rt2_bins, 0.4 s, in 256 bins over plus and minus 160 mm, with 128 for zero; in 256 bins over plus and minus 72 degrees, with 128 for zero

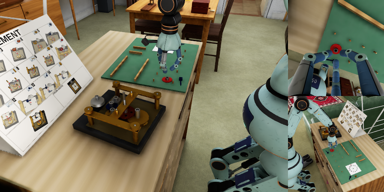R 387 -54 67, 0 1 -100, -9 -100 -1, 24, tips 0 -20 146, 17 10 147, -17 10 147. Base. Camera 238 686 500, 25 -75 -61, -95 -31 -1

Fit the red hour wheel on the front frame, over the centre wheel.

0 127 125 124 128 128 127 213 128 128 128 128 128 128 128 128 128 128 128 128
